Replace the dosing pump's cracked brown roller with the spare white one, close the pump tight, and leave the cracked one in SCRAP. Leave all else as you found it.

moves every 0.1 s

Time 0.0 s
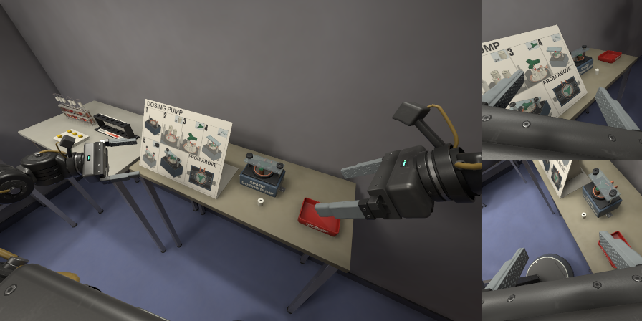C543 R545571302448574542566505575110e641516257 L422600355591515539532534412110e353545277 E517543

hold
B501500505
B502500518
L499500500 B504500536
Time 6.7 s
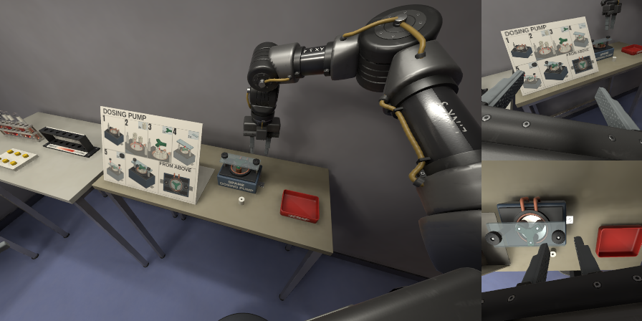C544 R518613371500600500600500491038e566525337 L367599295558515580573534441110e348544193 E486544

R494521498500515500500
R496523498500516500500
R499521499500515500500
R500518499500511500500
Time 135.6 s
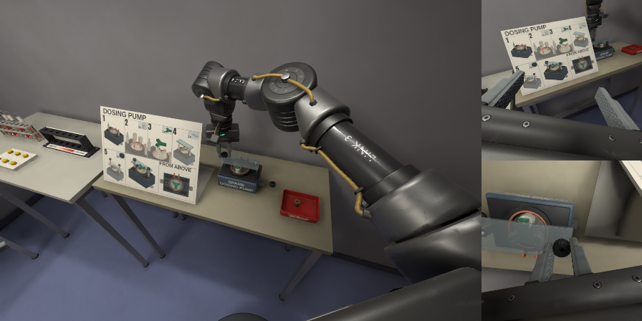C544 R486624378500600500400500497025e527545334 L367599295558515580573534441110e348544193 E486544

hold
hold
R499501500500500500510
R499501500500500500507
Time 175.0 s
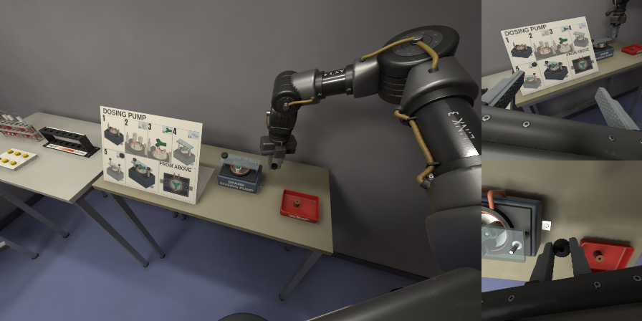C544 R532627367500600500599500512024e580531338 L367599295558515580573534441110e348544193 E486544

R496491501500479500500
R495490501500479500500
R494489501500479500500
R492489501500479500500
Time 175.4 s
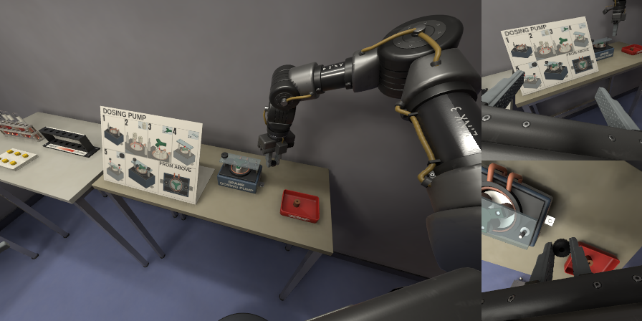C544 R531624368500600500592500539024e578527337 L367599295558515580573534441110e348544193 E486544

R492490501500479500500e494497500
R491490502500479500500e494498500
R491491502500480500500
R491492502500480500500
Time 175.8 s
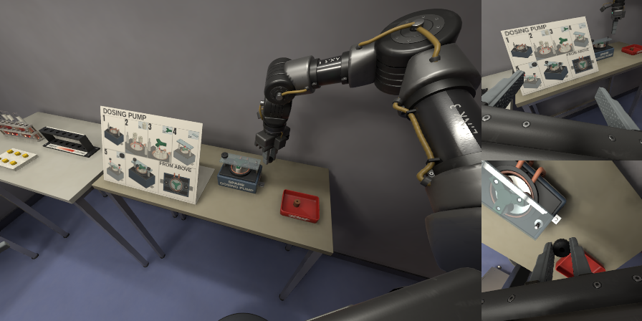C544 R527620368500600500577500563024e575526337 L367599295558515580573534441110e348544193 E486544

R490492502500479500500
R489493501500479500500
R489493501500479500500
R489494502500480500500
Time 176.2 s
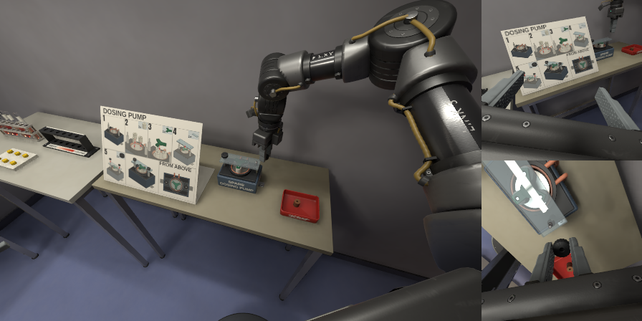C544 R523617369500600500557500582024e571523336 L367599295558515580573534441110e348544193 E486544

R489495503500479500500
R490497502500479500500e491501501
R492498501500479500500e494503502
R494500501500480500500
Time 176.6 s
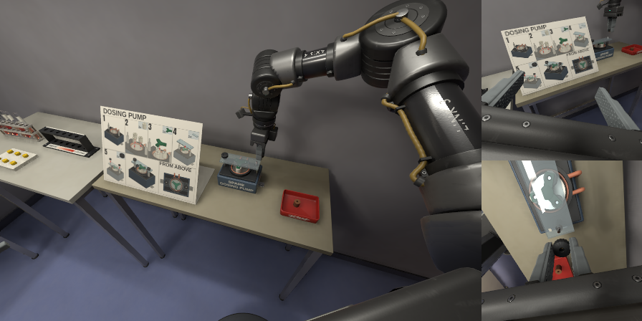C544 R519616370500600500531500595024e567523336 L367599295558515580573534441110e348544193 E486544

R494503501500480500500
R494506501500479500500
R494508501500479500500
R497510501500481500500
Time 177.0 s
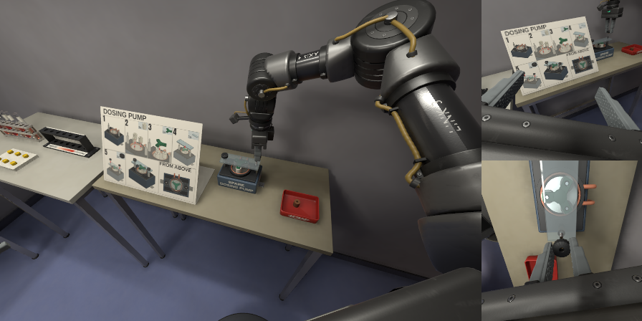C544 R517617370500600500507500600024e564523337 L367599295558515580573534441110e348544193 E486544

R498510500500484500500e500510503
R500507500500489500500e502510503
hold
hold
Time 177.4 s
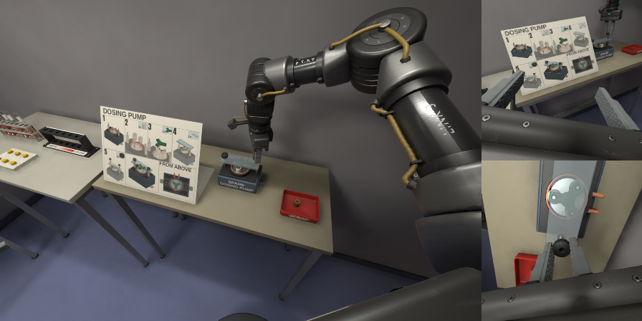C544 R516620370500600500488500599024e563526337 L367599295558515580573534441110e348544193 E486544

hold
hold
hold
R500504500
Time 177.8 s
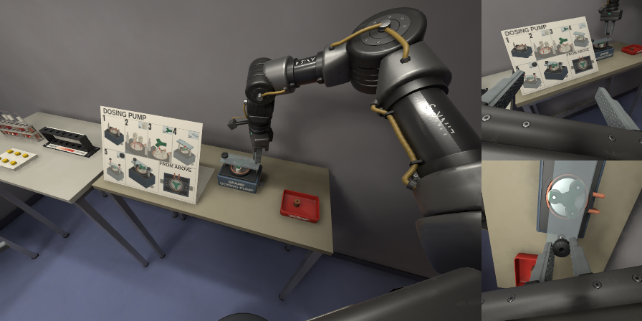C544 R516620370500600500488500599024e564526337 L367599295558515580573534441110e348544193 E486544

R500508500
R500511499
R500510500
R500506500
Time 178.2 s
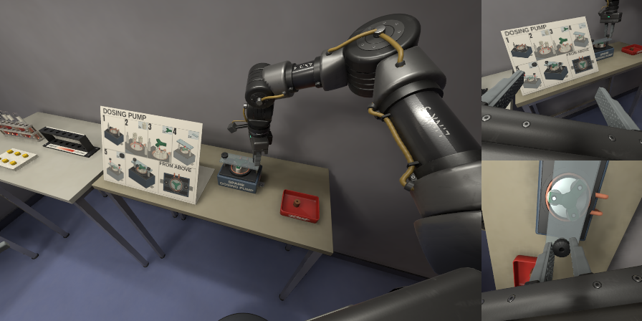C544 R516624370500600500488500599024e563528338 L367599295558515580573534441110e348544193 E486544

hold
hold
hold
R500501500500522500500
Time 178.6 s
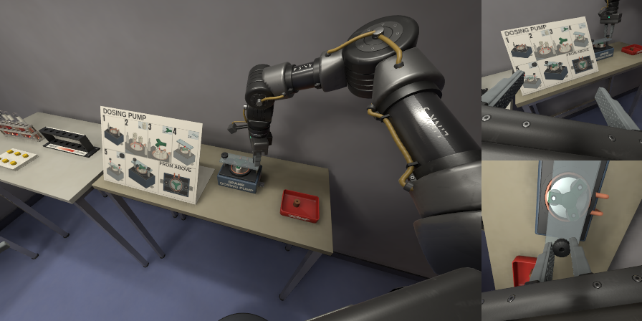C544 R516624370500600500488500599024e563528338 L367599295558515580573534441110e348544193 E486544

R500501500500544500500
R500501500500557500500
R500501500500559500500
R500501500501559500500
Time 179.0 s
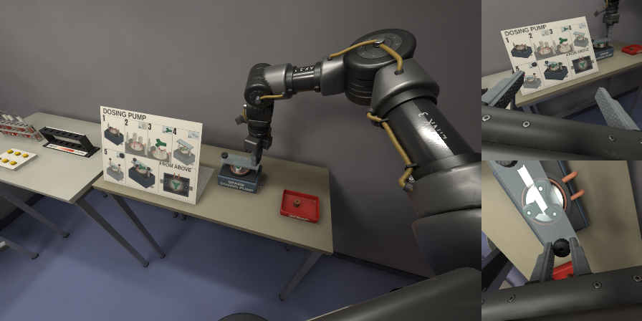C544 R516624370500600500559500581024e565533339 L367599295558515580573534441110e348544193 E486544

R500501500501559500500e504509502
R500501500500559500500e500503501
R500501500500560500500
R500501500500560500500e500500500
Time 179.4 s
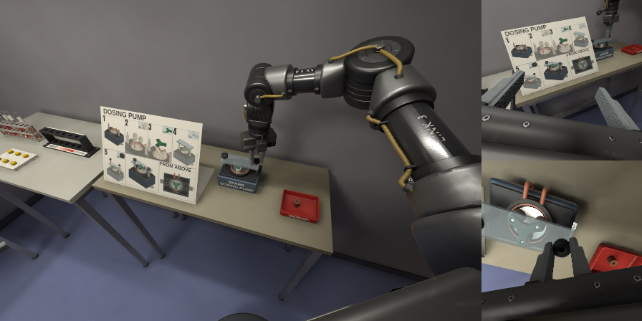C544 R516624370500600500599500516024e566535340 L367599295558515580573534441110e348544193 E486544

R500501500500559500500
R500501500500560500500e499496499
R500501500500559500500
R500501500500559500500e497498500
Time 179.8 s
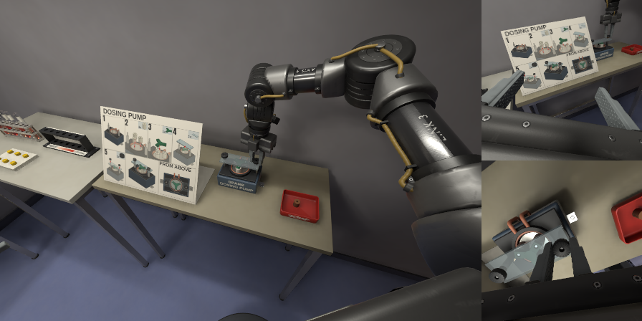C544 R516624370500600500581500441024e566535340 L367599295558515580573534441110e348544193 E486544

R500501500500559500500
R499501500500559500500e499500500
R499501500500559500500e499500500
R499501500500559500500e498499500
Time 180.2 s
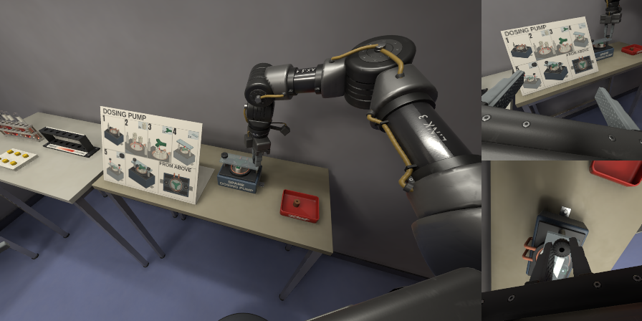C544 R516624370500600500516500401024e566535340 L367599295558515580573534441110e348544193 E486544

R499501500500558500500e500500500
R499501500500560500500e499499500
R499501500500560500500e499500500
R499501500500559500500e499500500
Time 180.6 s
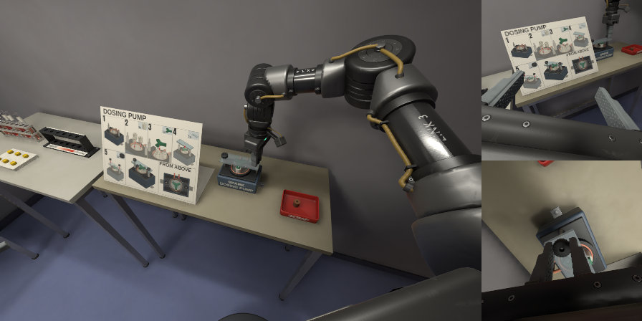C544 R516624370500600500441500419024e566535340 L367599295558515580573534441110e348544193 E486544

R499501500500559500500e500501500
R499501500500559500500
R500501500500554500500
R500501501500537500500
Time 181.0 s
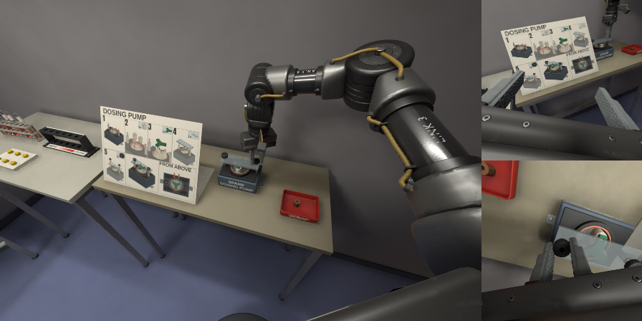C544 R516624370500600500402500481024e567537340 L367599295558515580573534441110e348544193 E486544

R500501501500517500500
hold
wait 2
R500501501500500500510
R500501501500500500508
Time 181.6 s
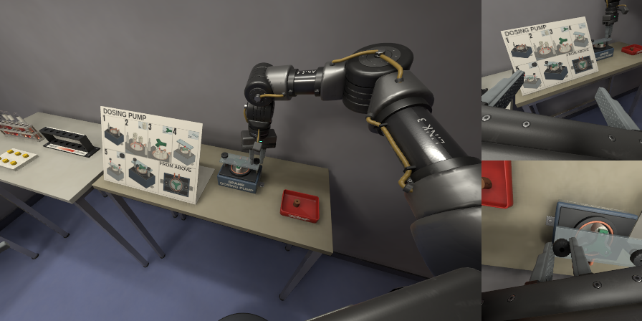C544 R516624370500600500401500489024e567538341 L367599295558515580573534441110e348544193 E486544

hold
R500500500
R500499499500488500500e498494499
R500499499500467500500
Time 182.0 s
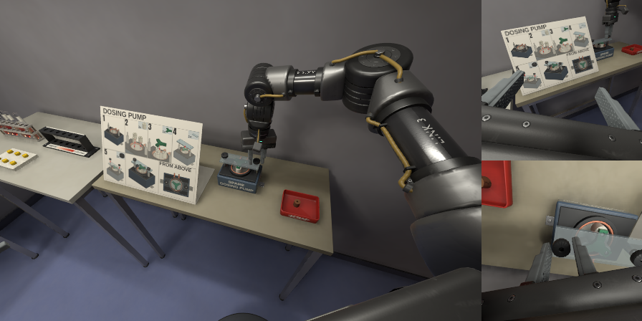C544 R516624370500600500401500485032e567537340 L367599295558515580573534441110e348544193 E486544

R500499500500449500500
R500500500500442500500
R500500500500441500500e496487497
R500500500500441500500
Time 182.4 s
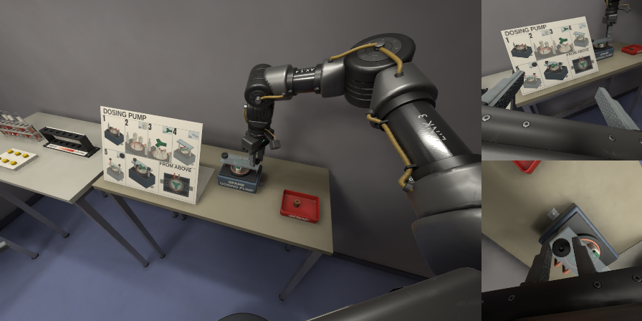C544 R516625370500600500436500424032e565533340 L367599295558515580573534441110e348544193 E486544

R501499500500442500500
R500500500500442500500e495487496
R500500500500441500500e497491497
R500500500500442500500
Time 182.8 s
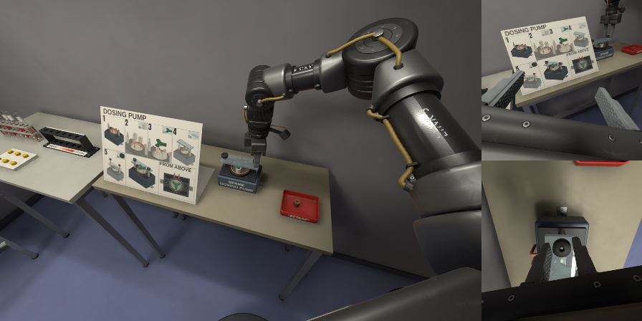C544 R516624370500600500507500400032e563529338 L367599295558515580573534441110e348544193 E486544

R500500500500441500500e501500500
R501500500500442500500
R500500500500442500500e502503501
R500500500500441500500
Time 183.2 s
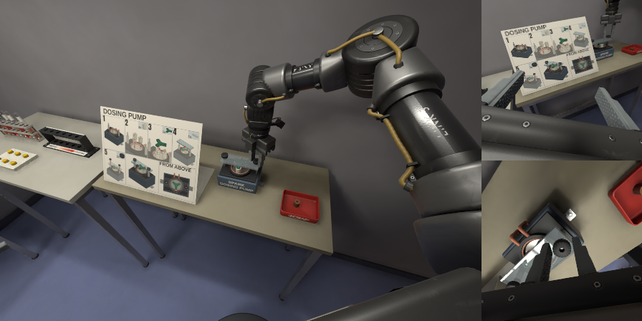C544 R516625370500600500568500427032e563528338 L367599295558515580573534441110e348544193 E486544

R500500500500441500500e501501500
R501500500500442500500
R500500500500442500500e501501500
R500499500500441500500e501503501
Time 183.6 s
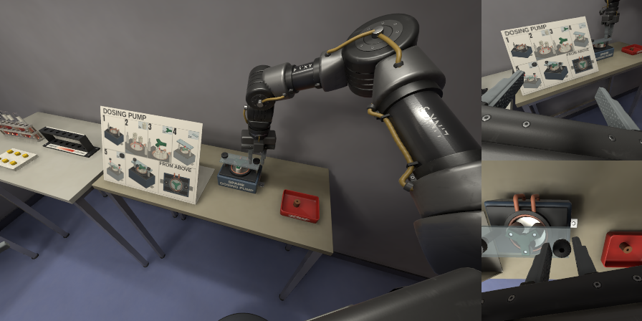C544 R516624370500600500600500507032e563528338 L367599295558515580573534441110e348544193 E486544

R500500500500442500500
R501500500500441500500e500499500
R500500500500442500500e500500500
R500500500500441500500
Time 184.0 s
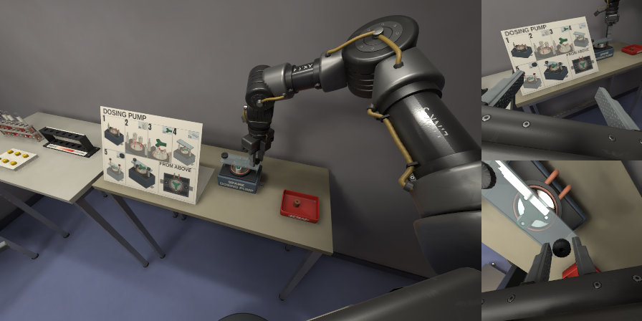C544 R516624370500600500566500575032e563528338 L367599295558515580573534441110e348544193 E486544

R500500500500442500500e500500500
R500499500500441500500e502503501
R500500500500442500500
R501501500500442500500e500500500
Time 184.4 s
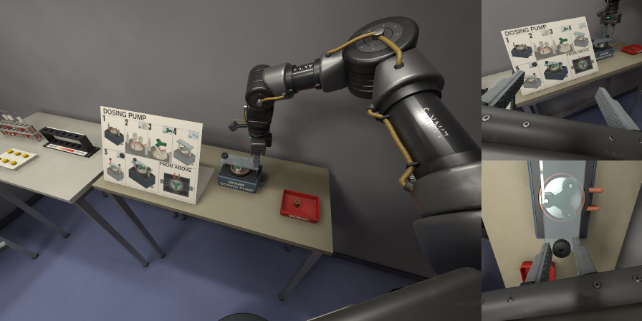C544 R516624370500600500494500600032e563529338 L367599295558515580573534441110e348544193 E486544

R501500499500441500500
R500499499499441500500
R500499500500453500500
R500499500500474500500
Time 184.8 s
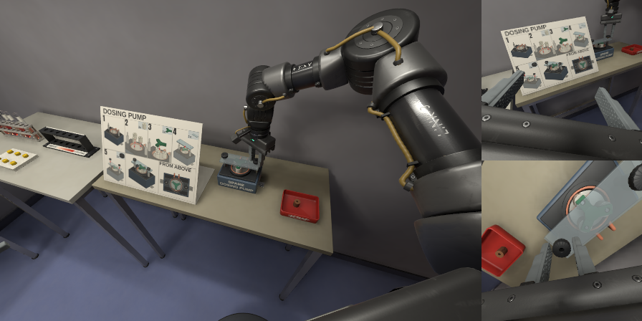C544 R516624370500600500428500569032e562526337 L367599295558515580573534441110e348544193 E486544

hold
hold
R500500501500501500481
hold
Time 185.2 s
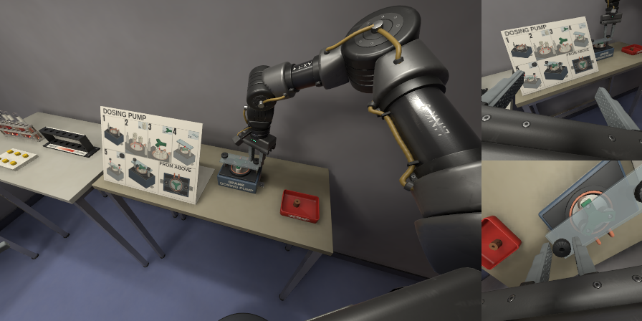C544 R516624370500600500423500564032e562525337 L367599295558515580573534441110e348544193 E486544

R500500500500500500500
hold
hold
hold
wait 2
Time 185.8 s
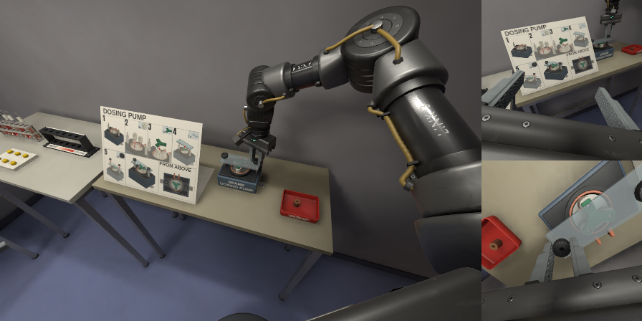C544 R516624370500600500423500564025e562526337 L367599295558515580573534441110e348544193 E486544

R500500500500522500500
R500500500500543500500
R500500500500557500500
R500500500500558500500
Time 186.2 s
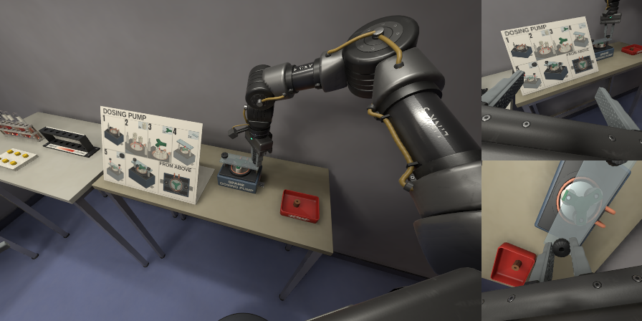C544 R516624370500600500468500595025e563528338 L367599295558515580573534441110e348544193 E486544

R500500500500559500500
R500500500500559500500
R500500500500559500500
R500500500500559500500
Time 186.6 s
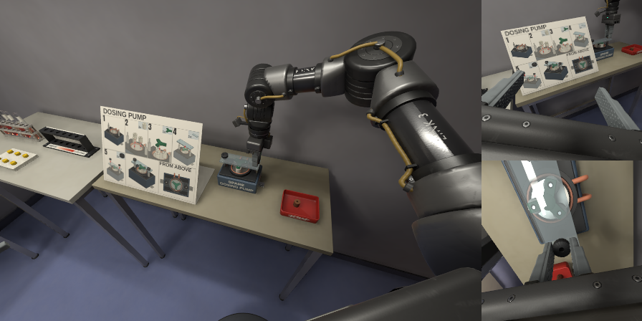C544 R516624370500600500535500594025e566534340 L367599295558515580573534441110e348544193 E486544

R500500500500559500500e501504501
R500500500500559500500
R500500500500558500500e498499500
R500500500500558500500
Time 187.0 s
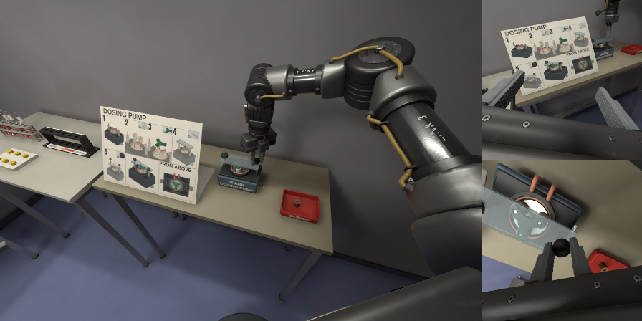C544 R516624370500600500595500533025e566536340 L367599295558515580573534441110e348544193 E486544

R500500500500559500500e499496499
R500500500500558500500
R500500500500559500500e498495499
R500500500500559500500
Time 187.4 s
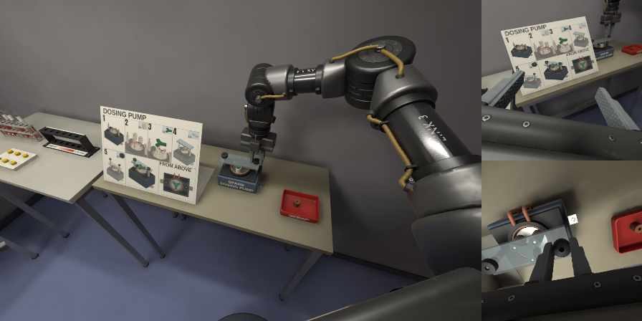C544 R516624370500600500590500457025e566535340 L367599295558515580573534441110e348544193 E486544

R500500500500559500500e499499500
R500500500500558500500e499503501
R500500500500559500500e498499500
R500500500500558500500e499500500
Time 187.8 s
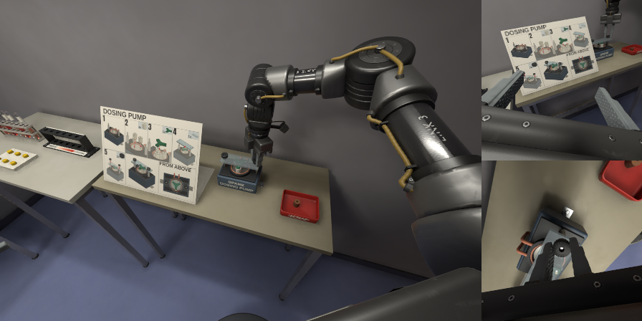C544 R516624370500600500533500406025e566535340 L367599295558515580573534441110e348544193 E486544

R500500500500558500500e498499500
R500500500500558500500e499500500
R500500500500559500500e500500500
R500500500500559500500e499500500
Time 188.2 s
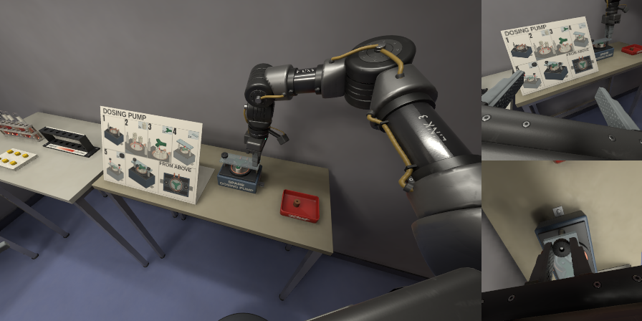C544 R516624370500600500467500406025e566535340 L367599295558515580573534441110e348544193 E486544

R500500500500559500500e500500500
R500500500500558500500e499500500
R500500500500558500500
R500500500500555500500e502505501
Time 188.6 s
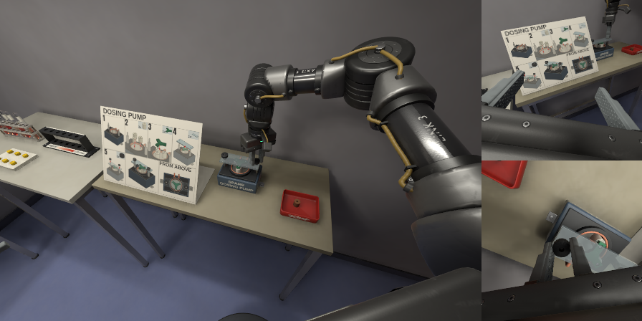C544 R516624370500600500406500466025e566536340 L367599295558515580573534441110e348544193 E486544

R500500500500537500500
R500500500500516500500
hold
hold
R500500500500500500510
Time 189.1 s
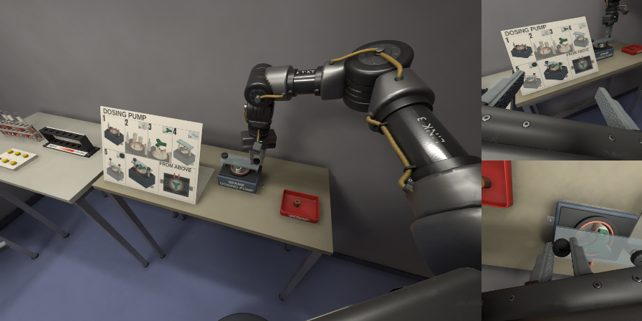C544 R516624370500600500401500488025e566537340 L367599295558515580573534441110e348544193 E486544

R500500500500500500507
hold
hold
R500500500500496500500
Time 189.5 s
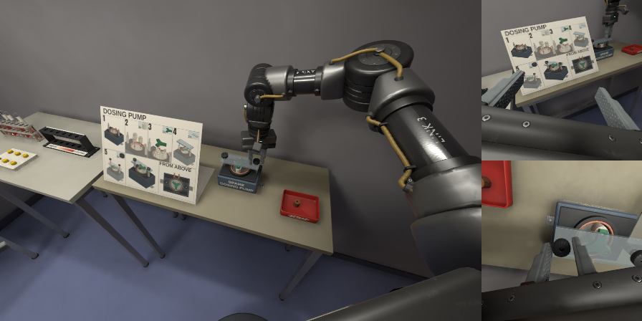C544 R516624370500600500401500488032e567537340 L367599295558515580573534441110e348544193 E486544

R500500500500478500500
R500500500500458500500
R500500500500445500500
R500500500500442500500e496488497
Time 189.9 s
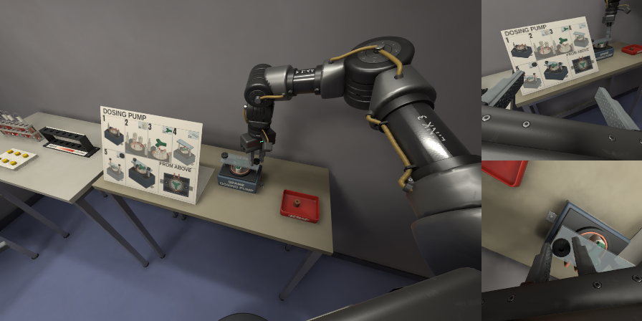C544 R516625370500600500411500454032e566535340 L367599295558515580573534441110e348544193 E486544

R500500500500442500500
R500499499500441500500
R500499499500441500500e495488497
R501500500500442500500
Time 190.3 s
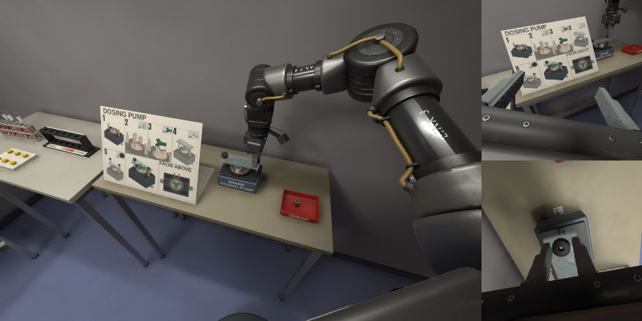C544 R516624370500600500479500402032e564530339 L367599295558515580573534441110e348544193 E486544

R501500500500442500500e497493498
R500500500500442500500e499499500
R500500500500442500500
R500500500500442500500e500500500
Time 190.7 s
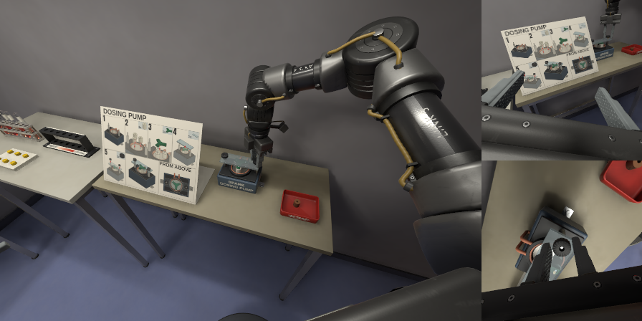C544 R516625370500600500553500415032e563529338 L367599295558515580573534441110e348544193 E486544

R501500500500441500500e500501500
R500500500500441500500e502504501
R500500500500441500500
R500500500500441500500e500500500
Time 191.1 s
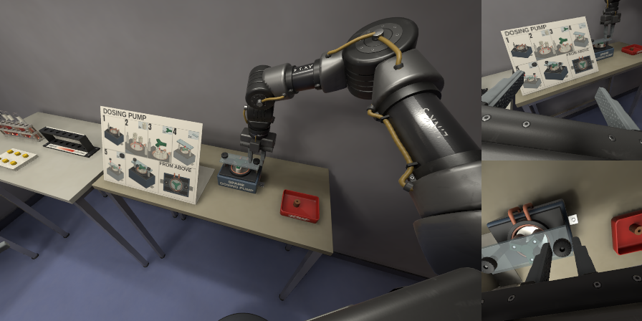C544 R516625370500600500598500478032e563529338 L367599295558515580573534441110e348544193 E486544

R500500500500442500500
R500500500500441500500e502501500
R500500500500441500500e501500500
R501500500500441500500e502503501
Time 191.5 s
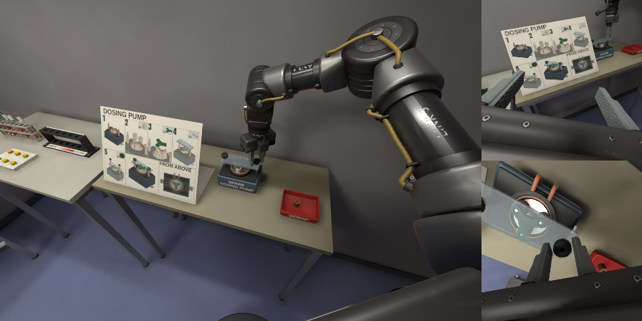C544 R516625370500600500585500553032e563529338 L367599295558515580573534441110e348544193 E486544

R501500500500442500500
R500500500500442500500e501500500
R500499500500442500500
R500500500500442500500e501501500
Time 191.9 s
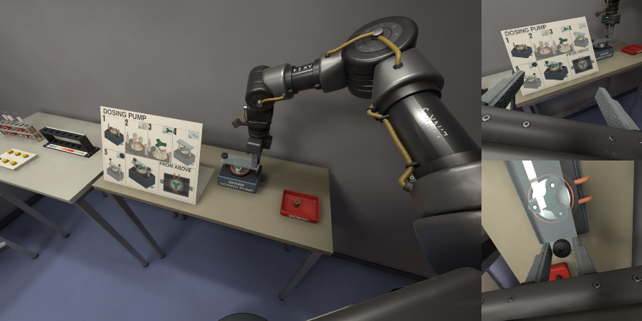C544 R516625370500600500523500597032e563528338 L367599295558515580573534441110e348544193 E486544

R500500500500442500500e501501500
R500500500500442500500e500503501
R500499500500442500500
R501500500500445500500
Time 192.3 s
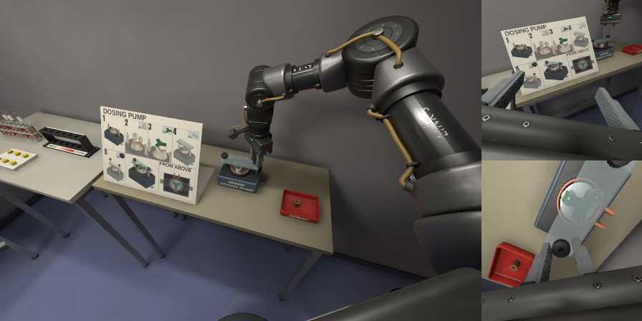C544 R516625370500600500448500586032e563528338 L367599295558515580573534441110e348544193 E486544

R500500499500463500500
R500500500500483500500
hold
R501500501500500500481
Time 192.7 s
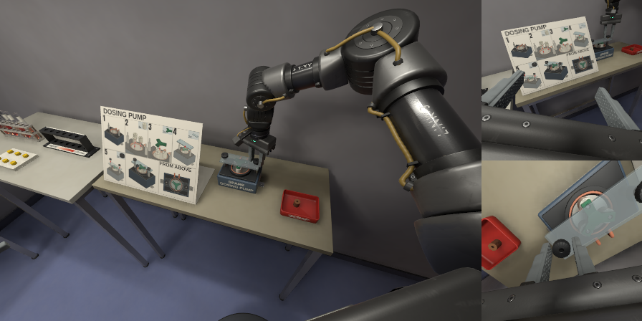C544 R516625370500600500423500563032e562526338 L367599295558515580573534441110e348544193 E486544

hold
hold
hold
hold
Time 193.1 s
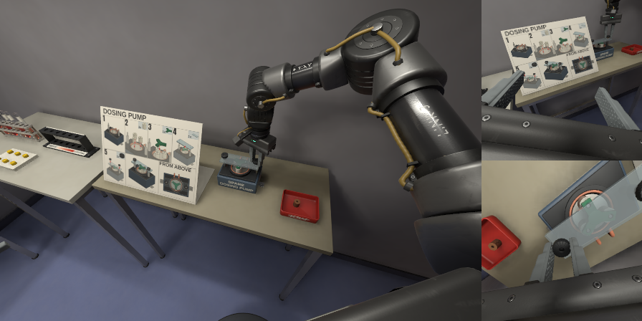C544 R516625370500600500423500564024e562526338 L367599295558515580573534441110e348544193 E486544

hold
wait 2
R500499500500522500500
R499499500500544500500
R499499500500557500500
